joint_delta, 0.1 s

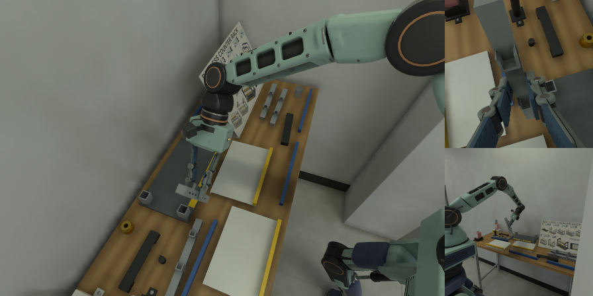R joints 17 50 18 76 25 62 66, 617 100 1001, -3 59 -81, 99 10 4, 21. Torso joints 416. Base. Camera 391 331 1564, 33 -53 -79, -87 -50 -3

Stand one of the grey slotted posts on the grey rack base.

R501498501502501500499479 B554481500
